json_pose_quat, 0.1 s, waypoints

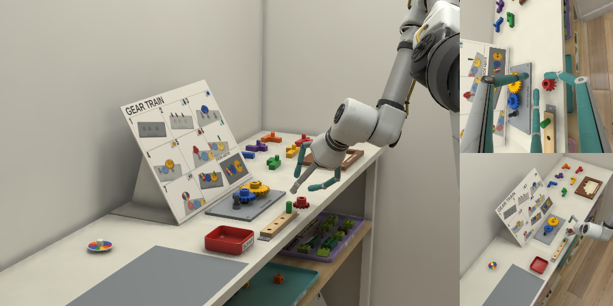R 218 -651 57, 26 -66 -70, -26 65 -71, 39, tips 0 -26 199, 23 13 199, -23 13 200. Base. Camera 521 1067 611, -7 -96 -26, -100 7 0
{"arm": {"position": [0.218, -0.651, 0.057], "rotation": [0.073, -0.173, 0.906, -0.378], "gripper": 0.039, "thumb": [0.000, -0.026, 0.199], "index": [0.023, 0.013, 0.199], "middle": [-0.023, 0.013, 0.200]}, "base": [0.000, 0.000, 0.000]}

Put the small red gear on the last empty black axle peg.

{"arm": {"position": [0.218, -0.650, 0.037], "index": [0.022, 0.013, 0.200]}, "base": [0.000, 0.001, 0.000]}
